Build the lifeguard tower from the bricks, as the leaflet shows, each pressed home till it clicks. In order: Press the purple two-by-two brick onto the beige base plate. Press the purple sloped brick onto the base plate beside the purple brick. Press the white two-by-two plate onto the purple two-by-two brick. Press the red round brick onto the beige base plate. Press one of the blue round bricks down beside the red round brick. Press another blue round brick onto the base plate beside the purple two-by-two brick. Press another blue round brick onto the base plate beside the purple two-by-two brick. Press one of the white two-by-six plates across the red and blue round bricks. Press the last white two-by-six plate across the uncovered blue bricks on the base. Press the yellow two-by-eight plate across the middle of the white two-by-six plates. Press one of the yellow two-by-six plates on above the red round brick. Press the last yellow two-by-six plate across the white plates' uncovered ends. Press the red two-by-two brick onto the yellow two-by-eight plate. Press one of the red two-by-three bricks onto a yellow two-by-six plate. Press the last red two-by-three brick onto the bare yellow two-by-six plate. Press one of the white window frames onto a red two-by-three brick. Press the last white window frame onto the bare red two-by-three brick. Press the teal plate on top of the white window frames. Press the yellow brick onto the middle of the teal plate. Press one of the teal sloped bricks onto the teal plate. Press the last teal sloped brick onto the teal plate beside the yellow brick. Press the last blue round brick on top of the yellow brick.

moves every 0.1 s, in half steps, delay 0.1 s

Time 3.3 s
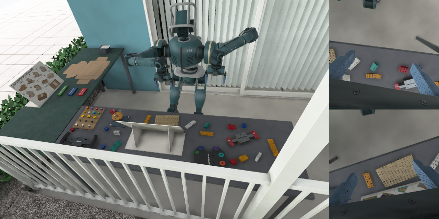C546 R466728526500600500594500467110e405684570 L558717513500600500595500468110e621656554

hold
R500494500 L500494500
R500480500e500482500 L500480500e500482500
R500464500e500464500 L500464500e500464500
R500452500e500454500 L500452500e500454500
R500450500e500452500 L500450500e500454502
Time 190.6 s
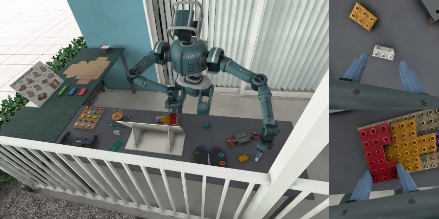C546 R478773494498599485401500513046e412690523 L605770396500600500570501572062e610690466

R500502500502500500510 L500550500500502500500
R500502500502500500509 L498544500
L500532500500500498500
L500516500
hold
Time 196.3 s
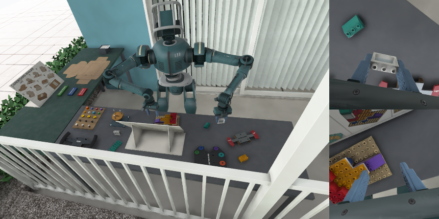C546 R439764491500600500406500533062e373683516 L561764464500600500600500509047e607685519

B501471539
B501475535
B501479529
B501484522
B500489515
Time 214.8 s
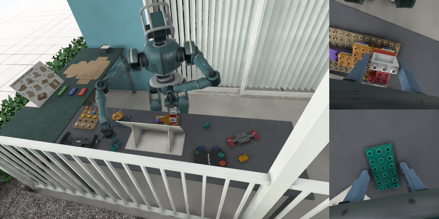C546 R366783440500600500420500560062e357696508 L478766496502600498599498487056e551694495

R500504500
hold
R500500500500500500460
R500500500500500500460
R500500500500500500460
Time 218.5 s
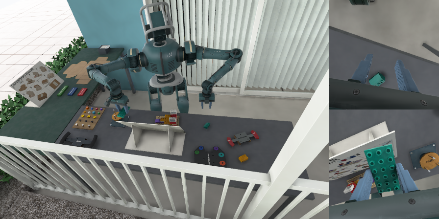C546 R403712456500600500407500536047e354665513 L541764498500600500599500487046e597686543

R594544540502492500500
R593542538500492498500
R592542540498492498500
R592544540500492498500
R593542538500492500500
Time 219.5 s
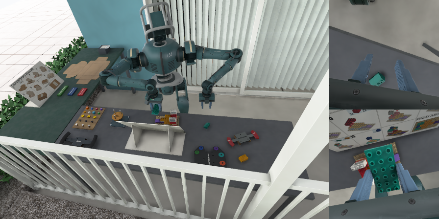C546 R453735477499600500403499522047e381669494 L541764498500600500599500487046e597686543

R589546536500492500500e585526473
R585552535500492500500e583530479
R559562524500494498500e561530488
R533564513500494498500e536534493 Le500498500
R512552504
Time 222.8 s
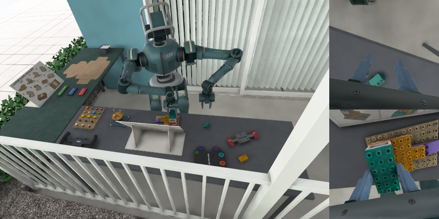C546 R477760486501600499401501513052e405683487 L541764498500600500599500487046e597686542

hold
R500498500
R500488500
R498476500
R492468500
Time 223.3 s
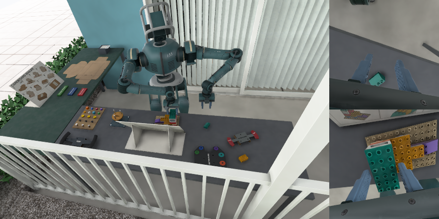C546 R477759486500600500401500513056e405682487 L541764498500600500599500487046e597685542

R482466501
R452474506
R422486511
R399500512
R393508512
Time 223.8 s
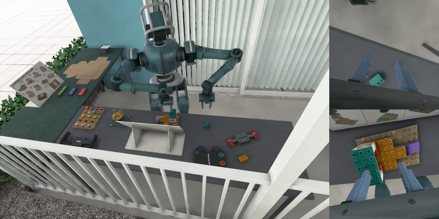C546 R465752488500600500401501513056e394677488 L541764498500600500599500487046e597685542

R389512514e400494538
R389510514
R391510514
R391512514
R391512514
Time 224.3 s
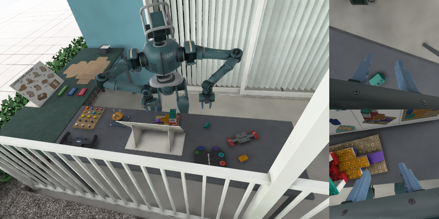C546 R435755491501600499401501513056e367677500 L541764498500600500599500487046e597685542

R391510514e413500583
R397510512
R410508510
R434508509
R460504504
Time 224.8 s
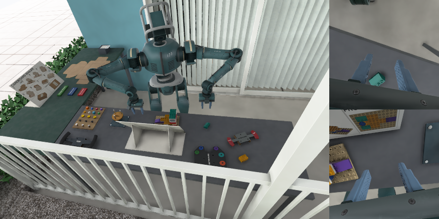C546 R409758494501600500401501513056e345678521 L541764498500600500599500487046e597685542

R482502501
hold
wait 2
B500501499
B500504495
B500509489
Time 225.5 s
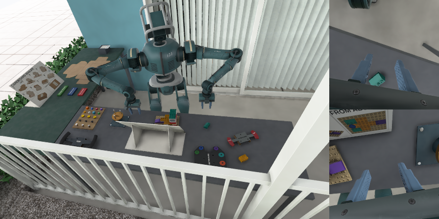C546 R406758495500600500401500513056e342679527 L541764498500600500599500487046e598685542

B500514483
B501519478
B501523473
B501527468
B501530464
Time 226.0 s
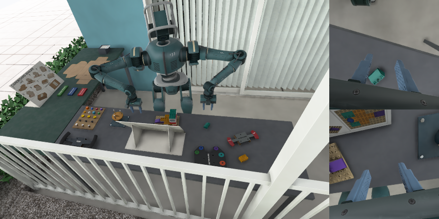C546 R408758499500600500402500520056e346679535 L543764493500600500598500481046e603685533

B502533461
B502535458
B502536456
B502537455
B502538455
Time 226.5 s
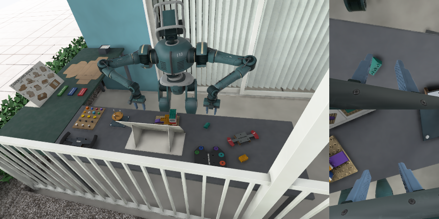C546 R415758507500600500406500534056e359679552 L548764482500600500594500466046e612685513

B502539454
B502537455
B502535457
B502533459
B501531463
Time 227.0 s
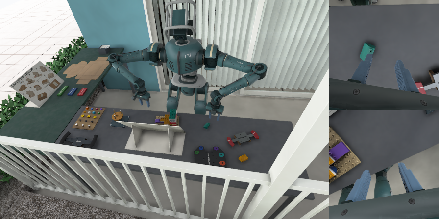C546 R424758515500600500413500549056e376679569 L550764468500600500587500451046e619685488

B501528467
B501523472
B501519477
B500515483
B500510488
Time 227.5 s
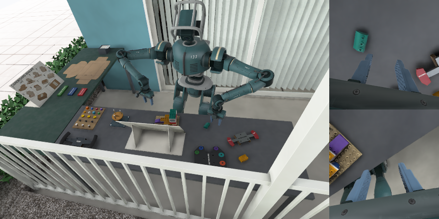C546 R430758520500600500419500559056e389679579 L551764458500600500581500442046e621685470

B500505494
B500503496
B498505494
B495510487
B493515480
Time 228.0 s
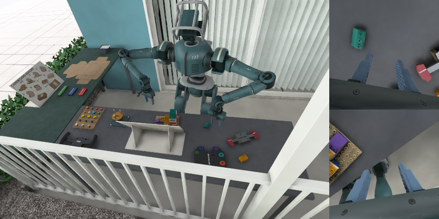C546 R432758521500600500421500561056e393679581 L551764456500600500579500439046e622685466

B491520473
B489525467
B487530462
B486533459
B485535455
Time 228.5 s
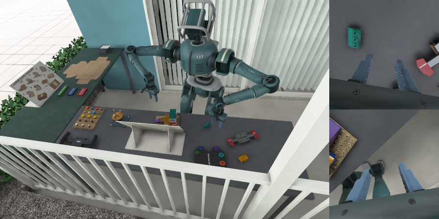C546 R441758530500600500428500569056e408679594 L552764453500600500573500431046e624685455

B485537452
B485538451
B484538451
B484538450
B485537452
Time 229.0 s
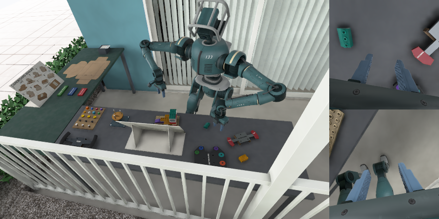C546 R457758542500600500441500581056e436679611 L553764447500600500559500420046e624685437

B486535455
B486533458
B487529462
B489525467
B491521472
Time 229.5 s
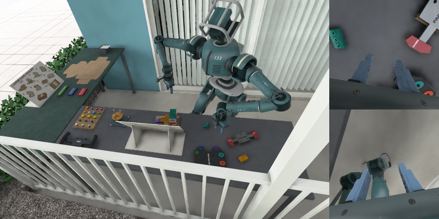C546 R475758551500600500455500589056e465679622 L554764441500600500546500411046e622685420

B493517478
B495512485
B497506492
hold
hold
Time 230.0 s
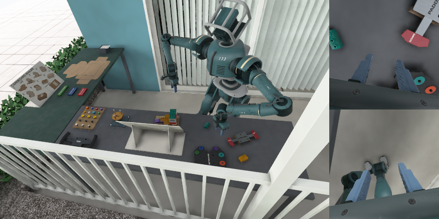C546 R482758554500600500461500592056e478679625 L553764439500600500539500408046e620685412

hold
hold
hold
L506500492
L515500481
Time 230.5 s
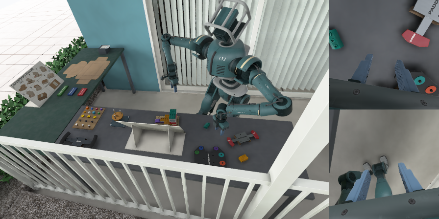C546 R482758554500600500461500592056e477679626 L554764439500600500539500408046e620685413

L530502461
L542504444
L553504430
L557504422
L561504416
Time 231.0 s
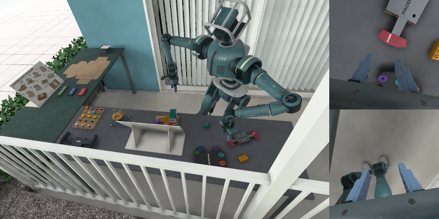C546 R482758554500600500461500592056e477679626 L563765425500600500539500408046e632685416

L561504416
L561504416
L559506418
L555512426
L546520440
